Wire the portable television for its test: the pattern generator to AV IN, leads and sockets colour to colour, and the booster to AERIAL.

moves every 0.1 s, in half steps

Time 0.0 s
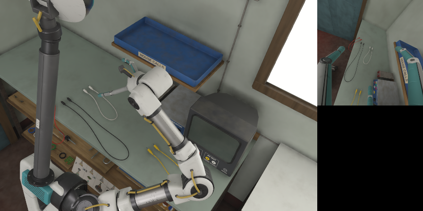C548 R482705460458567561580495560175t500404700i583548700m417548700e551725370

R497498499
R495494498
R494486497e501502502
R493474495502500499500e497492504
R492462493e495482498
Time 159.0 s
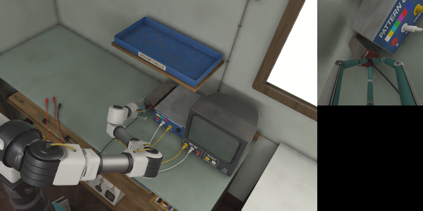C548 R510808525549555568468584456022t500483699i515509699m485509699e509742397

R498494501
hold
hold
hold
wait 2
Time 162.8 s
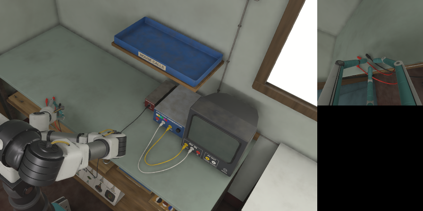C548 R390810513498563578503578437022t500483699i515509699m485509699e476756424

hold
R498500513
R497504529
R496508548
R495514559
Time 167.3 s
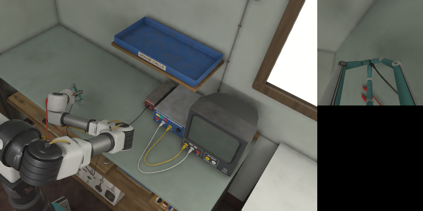C548 R416799534510562578492578439007t500492698i511504699m490504699e482746428

R614466462504526498500e564484455
R614470455504524498500
R613476449504524498500
R611482441504522498500
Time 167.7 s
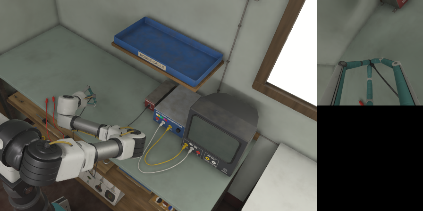C548 R438794526522560577483580442007t500492698i511504699m490504699e494744418

R608486436504522498500
R607488432504522498500
R605492429504520498500
R604494427503520496500
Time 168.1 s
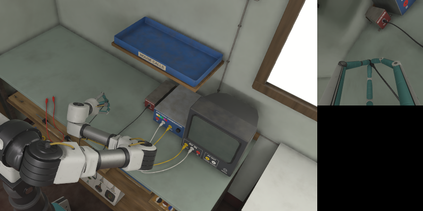C548 R458792513531558575477581446007t500492698i511504699m490504699e504743405

R603496425503520496500
R603496425505520497500e546482412
R603496425505520497500
R602498423504518498500
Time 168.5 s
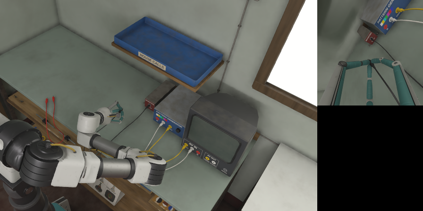C548 R478792500541556572472583452007t500492698i511504699m490504699e513740389

R601498421503518496500
R600500420503516496500
R600500420504516495500
R599500418504514495500
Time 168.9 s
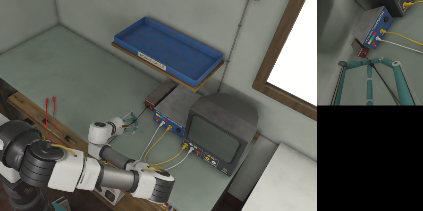C548 R497792485549554569469584456007t500492698i511504699m490504699e518736371

R598502416503514496500e521456394
R595502415504512498500e516450394
R595504415504512498500e510448395
R594506414504510495500e503450394
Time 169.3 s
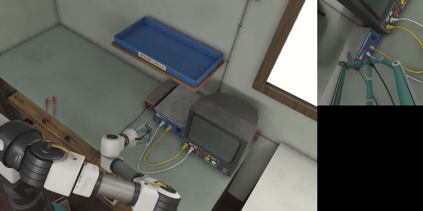C548 R515793470555551566467586461007t500492698i511504699m490503699e521728353

R594506412504508495500e497446397
R592508408503508496500
R592508408503506496500
R591510406503506496500
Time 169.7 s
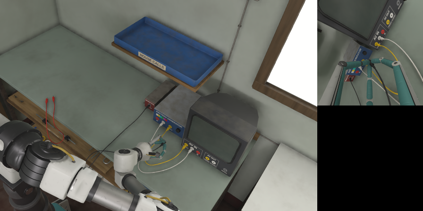C548 R532794454559549565467587464007t500492698i511504699m490503699e520719335

R591510406503504496500
R590512405503504496500
R588512406504504495500
R585514405
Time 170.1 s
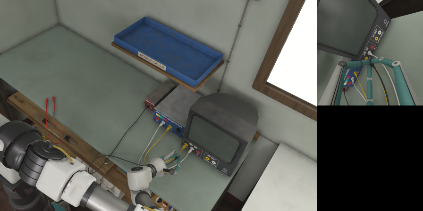C548 R549797437562546564469589467007t500492698i511504699m490503699e517710321

R583516404504502495500
R579520401504500495500
R574524400504498495500
R569528400504496495500
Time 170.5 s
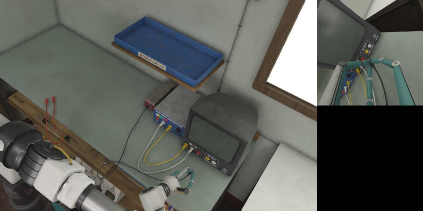C548 R563801419563542566471591469007t500492698i511504699m490503699e513703314

R564532398504494495500
R559536398504492495500
R553536404505490497500
R534524432504492498500
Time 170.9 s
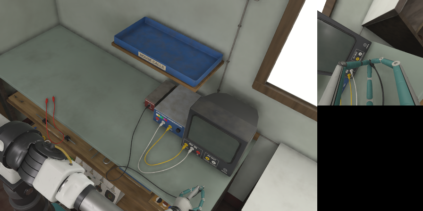C548 R574807402560538570475592471007t500492698i511504699m490503699e512701311

R514510467
hold
hold
hold
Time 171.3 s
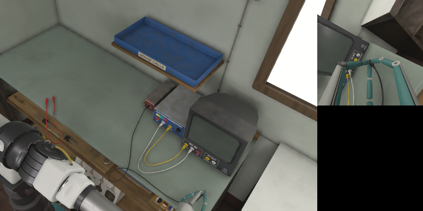C548 R575808400560538571476592471007t500492698i511504699m490503699e512701311

hold
hold
R496494502
R498492501
hold
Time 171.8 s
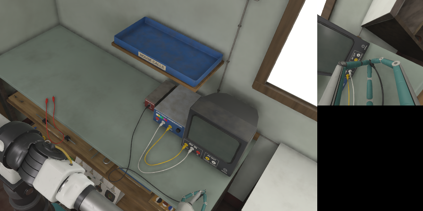C548 R575808400560538571475592471007t500492698i511504699m490503699e512701311

hold
R496498500502500499500
hold
R501500497
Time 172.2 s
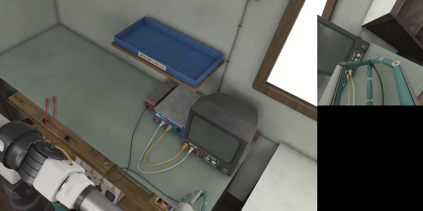C548 R575808400560537571476593472007t500492698i511504699m490503699e512701311

R526512486499494498500
R551526477500486500500
R564530502496482502500
R563524537494482506500
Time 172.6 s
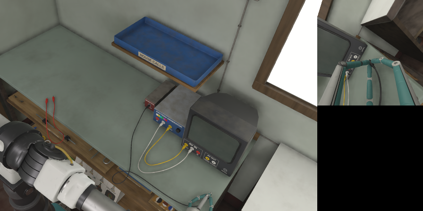C548 R584812399554538575478592469007t500492698i511504699m490503699e513704314

R553512565489486506500
R545506571488490507500e524520549
R537500569486494508500
R533498566486496508500
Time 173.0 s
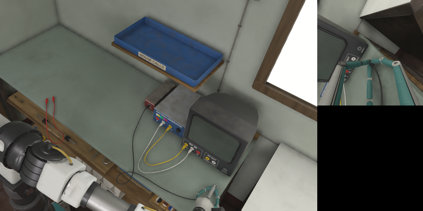C548 R592814411547545576476589461007t500492698i511504699m490503699e517708321

R528498562486498508500
R526498557488498507500
R520500546491498505500
R513500534495500503500i493498498m507499498
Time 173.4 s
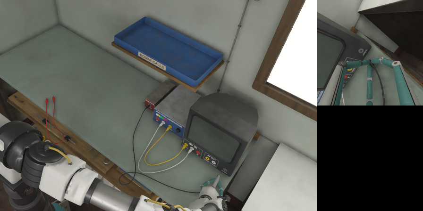C548 R596815421544552573473585455007t500492698i511504699m490503699e520708328

R506502515t500501500i498499500m502500500
R501498506t500499500i501500500m499500500
Rt500498500i501501500m499501500
Rt500497500i501501499m499501499
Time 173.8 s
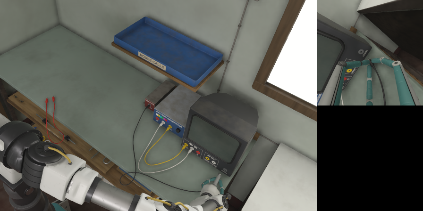C548 R597816422544553573473585455010t500491698i512505699m488504699e521708330

Rt500497500i502501500m498502500
Rt500497500i503501500m497502500
Ri502501500
R495496498t500497501i501502500m499502500
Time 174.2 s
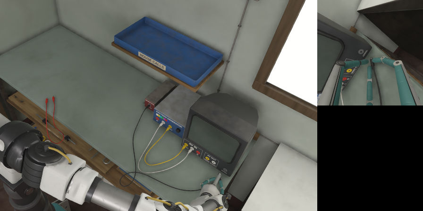C548 R597816422544553573473585455016t500488698i515506699m486506699e521708330

R494488497t500496501m499502500
R491478491i500502500
R483470482500504500500t500498501
R473472474502510499500t500499501
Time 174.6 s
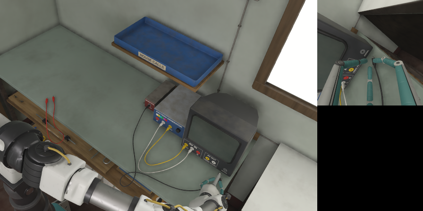C548 R596813420545553572472585455021t500484699i515508699m485508699e520706327

R463476468504516498500
R459480465504518498500t500499500
R463482468504518498500m500501501
R471484475503514496500
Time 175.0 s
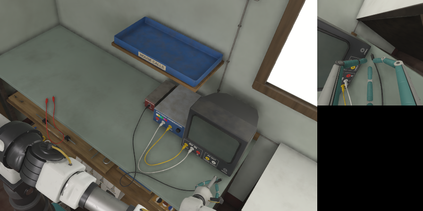C548 R590810414552552568468586460022t500483699i515508699m485509700e516704319

R480490483501510497500
R489492492
hold
hold
hold
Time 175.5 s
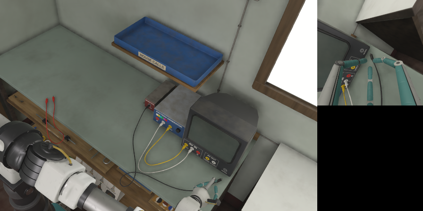C548 R589809412555551566468586461022t500482699i515508699m485509700e515703316

hold
R494496501
R491498500
hold
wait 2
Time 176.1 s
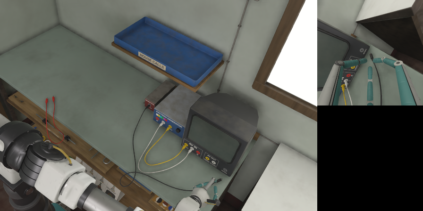C548 R589809412555551566468586461022t500482699i515508699m485509700e515703316

R492494506502506499500
R489496508502512499500
R486496512500520500500
R486498512500524500500
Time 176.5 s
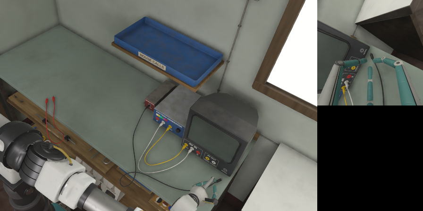C548 R588809413559551563465586463022t500482699i515508699m485509700e515704316

R482498514500530500500
R482500514499534498500
R482502512499536498500
R485502510499532498500
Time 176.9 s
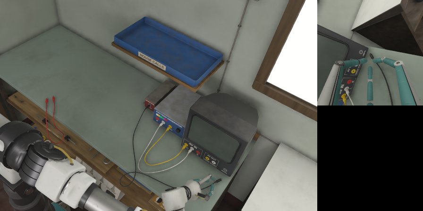C548 R586809415570551551459586470022t500482699i515508699m485509700e516707318

R488502507499526498500
R491500505499518498500
R493498504500512500500
hold
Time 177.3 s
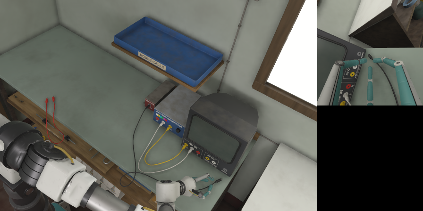C548 R585810415576551541456586475022t500482699i515508699m485509700e517710321

hold
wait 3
R499496498
hold
hold
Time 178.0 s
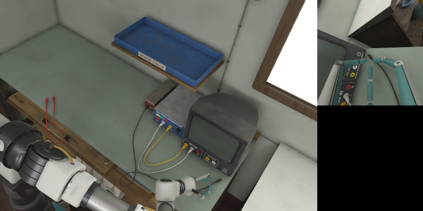C548 R585810415576551541455586476022t500482699i515508699m485509700e517710322

R513500507500502500500
R529506516
R545512526500504500500
R551518527500504500500
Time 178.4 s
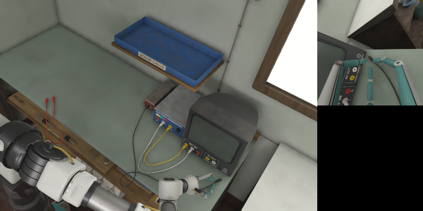C548 R590811417576551540455586476022t500482699i515508699m485509700e518713324

R541522521
R524524515
R508524507
R501520502
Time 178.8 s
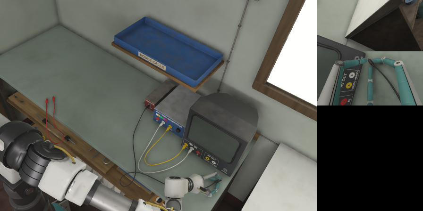C548 R596816420577551539455586477021t500482699i515508699m485508700e519717329

R497512499
Ri500503501m500503500
Rm500505501
Rt500503500i499504502m503503501
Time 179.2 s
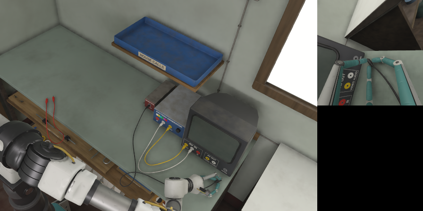C548 R596817421577551539455586477019t500483699i515504698m485504699e519718330

Rt500501500i499504501m502503500
Rt500505499i494500499m507500499
R497504499t500505498i493500498m507500498
R497502499500500500500i494501499
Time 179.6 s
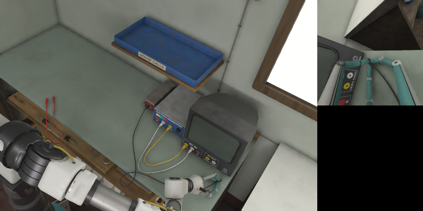C548 R596817421577551539455586477009t500488698i511502698m490502698e519718330

Rt500503499m505501499
Rt500501500
hold
hold
hold
